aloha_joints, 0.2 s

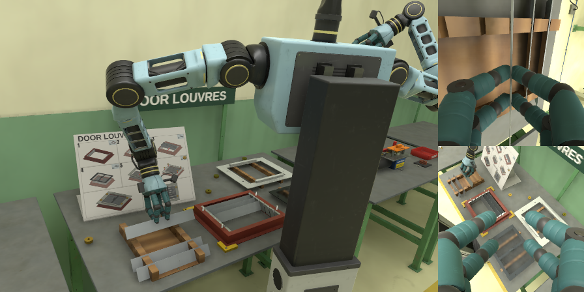R joints 7 72 44 115 132 -105 60, 326 -307 617, 20 73 -65, 96 -27 -1, 30, tips 19 -23 131, 19 23 131, -19 23 131, -19 -23 131. L joints 25 80 -81 97 94 -66 30, 156 396 86, -54 -20 -82, -77 -28 58, 0, tips 18 6 130, 19 -6 131, -19 -6 131, -19 6 131. Torso joints 894. Base. Camera -759 504 685, 90 -27 -35, -26 -96 9
[0.432, 1.390, -1.411, 1.685, 1.634, -1.144, 0.520, 0.00, 0.018, 0.006, 0.130, 0.019, -0.006, 0.131, -0.019, -0.006, 0.131, -0.019, 0.006, 0.131, 0.115, 1.254, 0.762, 2.002, 2.311, -1.834, 1.039, 0.27, 0.019, -0.023, 0.131, 0.019, 0.023, 0.131, -0.019, 0.023, 0.131, -0.019, -0.023, 0.131, 0.894, 0.000, 0.000, 0.000]

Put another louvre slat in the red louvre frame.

[0.446, 1.384, -1.402, 1.700, 1.632, -1.169, 0.543, 0.00, 0.018, -0.012, 0.119, 0.019, 0.024, 0.111, -0.019, 0.023, 0.110, -0.019, -0.023, 0.112, 0.116, 1.253, 0.764, 2.003, 2.311, -1.835, 1.040, 0.27, 0.019, -0.023, 0.132, 0.019, 0.023, 0.131, -0.019, 0.023, 0.131, -0.019, -0.023, 0.131, 0.894, 0.000, 0.000, 0.000]
